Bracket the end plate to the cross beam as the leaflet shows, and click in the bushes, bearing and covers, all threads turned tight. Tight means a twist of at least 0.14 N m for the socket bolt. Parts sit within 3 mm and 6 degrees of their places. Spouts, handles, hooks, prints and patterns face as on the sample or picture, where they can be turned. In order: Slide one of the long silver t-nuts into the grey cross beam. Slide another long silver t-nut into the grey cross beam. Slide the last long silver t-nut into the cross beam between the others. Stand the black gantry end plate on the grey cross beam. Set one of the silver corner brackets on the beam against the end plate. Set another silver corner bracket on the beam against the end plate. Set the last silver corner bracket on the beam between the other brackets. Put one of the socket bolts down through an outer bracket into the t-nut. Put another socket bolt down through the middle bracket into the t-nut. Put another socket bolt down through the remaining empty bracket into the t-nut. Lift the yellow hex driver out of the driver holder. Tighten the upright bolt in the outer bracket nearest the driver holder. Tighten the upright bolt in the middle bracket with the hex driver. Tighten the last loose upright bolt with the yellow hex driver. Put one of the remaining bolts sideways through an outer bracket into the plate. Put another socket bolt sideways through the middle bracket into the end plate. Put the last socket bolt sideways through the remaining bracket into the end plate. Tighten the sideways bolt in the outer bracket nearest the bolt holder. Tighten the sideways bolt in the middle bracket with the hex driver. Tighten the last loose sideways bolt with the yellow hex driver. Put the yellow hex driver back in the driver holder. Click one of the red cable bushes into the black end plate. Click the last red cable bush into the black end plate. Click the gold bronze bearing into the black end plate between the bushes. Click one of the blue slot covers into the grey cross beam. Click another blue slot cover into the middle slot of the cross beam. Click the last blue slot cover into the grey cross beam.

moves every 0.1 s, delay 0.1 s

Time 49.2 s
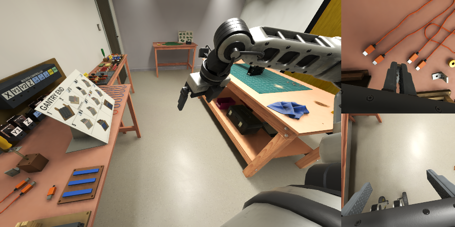C540 R522561335485593534592500540110e601521307 L348607207494599510515491599007e398525155

L535472548504517504500e499501501
L536472548503517504500e494503505
L536471548503517504500e489503510
L536472548503518504500e484504515
L536472547503518504500e480507520
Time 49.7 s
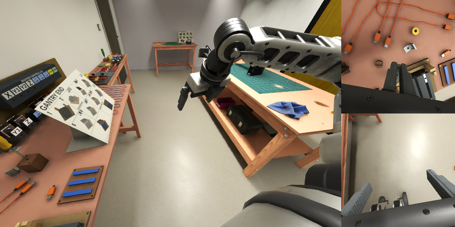C540 R522560335485593534592500540110e601521307 L367591233490598518546488588007e396525156

L535472547503517505500e476510526
L535472547502517506500
L536472548502517506500
L536471548502517506500
L535471548502517507500
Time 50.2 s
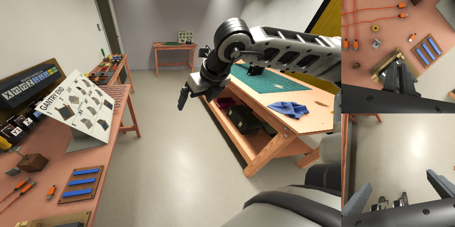C540 R522560335485593534592500540110e601521307 L386576258488596525573491568007e383530173

L535472547502516507500
Re500499500 L532475543502515506500e486499563
L528478536502513505500e493493553
L520484526502509503500
L512491516501506502500
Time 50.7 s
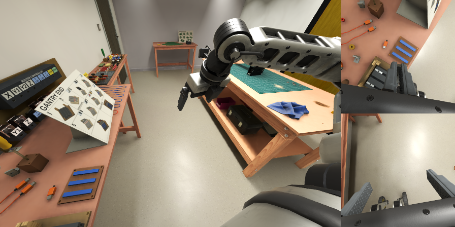C540 R522561335485593534592500540110e601521306 L404562281485593533589499545007e373532206

L505496507
hold
hold
L500500500
B500500501
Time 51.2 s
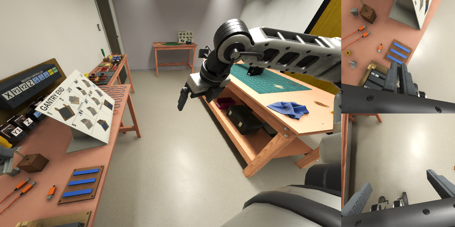C540 R522561335485593534592500540110e601521307 L407560285485593534592500540007e373531213

B498500507
B495500519
B491500533
R499499499 L499500498 B487500546
B484499557
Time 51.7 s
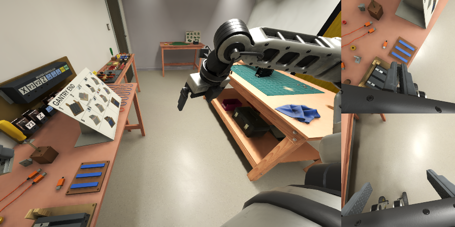C540 R522561335485593534592500540110e602521305 L407560285485593534592500540007e373531215

B482499566
R500500500 L500499499 B481499572
R499500500 B480498575
B480498575
B480499573
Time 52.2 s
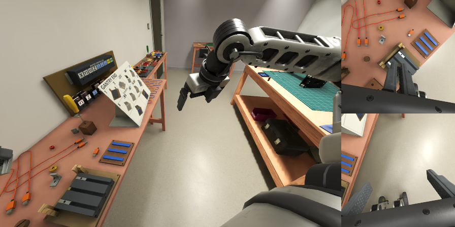C540 R521561335485593534592500540110e603521305 L407560285485593534592500540007e372531217

B481499569
B483499562
B486499552
L501500501 B490499540
R501501501 B493500527
